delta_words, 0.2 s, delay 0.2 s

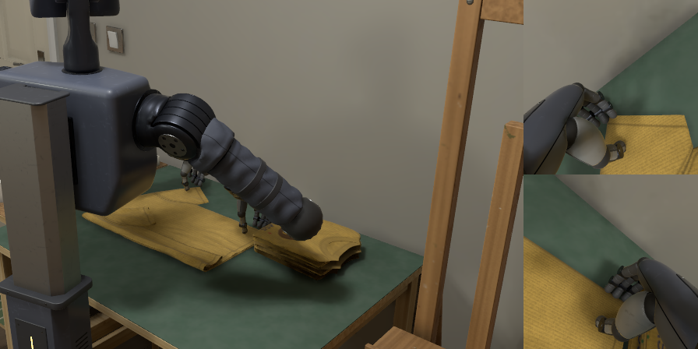R -6 833 1660, 0 100 -1, 64 0 77, 35, tips 15 22 125, 21 72 125, 4 72 125, -12 73 122, -28 74 109. L -192 831 1932, 0 100 0, -64 0 -77, 35, tips 15 -22 124, 21 -72 125, 4 -72 125, -12 -72 122, -28 -75 110. Base. Camera 858, 1 38 93, 100 -3 0

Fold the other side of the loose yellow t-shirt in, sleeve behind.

R left 1 down 5 tipaway 0 open 1t500500500i500500500m500501500l500500500 L right 1 down 8 away 1 tipaway 0 open 1t500500500i500500500m500500500r500500500l500500500 B500500500
